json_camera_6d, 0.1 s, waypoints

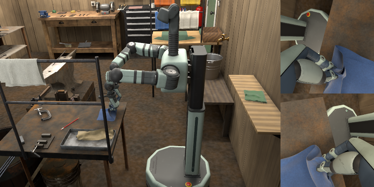R -204 66 1840, -49 86 15, 83 41 37, 0, tips 13 33 106, 19 45 106, 4 44 107, -10 38 102. L -212 111 1754, -43 55 72, -78 -63 1, 0, tips 12 -32 105, 19 -41 105, 7 -41 106, -11 -38 103. Base. Camera 1724, -4 -88 -47
{"right": {"position": [-0.204, 0.066, 1.840], "rotation": [-0.257, -0.301, 0.918, 0.835, 0.410, 0.368], "gripper": 0.000, "thumb": [0.013, 0.033, 0.106], "index": [0.019, 0.045, 0.106], "middle": [0.004, 0.044, 0.107], "ring": [-0.010, 0.038, 0.102]}, "left": {"position": [-0.212, 0.111, 1.754], "rotation": [-0.459, 0.558, -0.692, -0.780, -0.626, 0.013], "gripper": 0.000, "thumb": [0.012, -0.032, 0.105], "index": [0.019, -0.041, 0.105], "middle": [0.007, -0.041, 0.106], "ring": [-0.011, -0.038, 0.103]}, "base": [0.000, 0.000, 0.000]}

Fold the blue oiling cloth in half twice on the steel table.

{"right": {"position": [-0.220, 0.081, 1.850], "rotation": [-0.261, -0.302, 0.917, 0.831, 0.413, 0.373], "gripper": 0.000, "thumb": [0.017, 0.069, 0.089], "index": [0.016, 0.024, 0.096], "middle": [0.004, 0.033, 0.101], "ring": [-0.010, 0.038, 0.102]}, "left": {"position": [-0.227, 0.127, 1.764], "rotation": [-0.462, 0.557, -0.690, -0.775, -0.632, 0.010], "gripper": 0.000, "thumb": [0.017, -0.064, 0.090], "index": [0.016, -0.024, 0.097], "middle": [0.004, -0.031, 0.100], "ring": [-0.011, -0.038, 0.103]}, "base": [0.000, -0.001, 0.001]}
